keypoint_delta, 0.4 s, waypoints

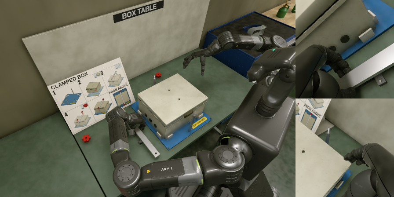R 264 695 836, -19 94 -29, -83 0 56, 96, tips 15 -10 124, 21 99 126, 4 104 125, -12 104 122, -28 103 103. L -45 898 564, 0 100 0, -81 0 -59, 24, tips 15 -25 124, 23 -63 126, 6 -64 125, -10 -40 60, -20 -38 54. Base. Camera 943, 1 75 66, 100 -1 0

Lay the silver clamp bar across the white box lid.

R500500500497500502504500497t500500500i500504499m500500500r500499500l500500500 L506349503511500510487500493t504463485i497519493m499517492r500500500l501500500 B500500500
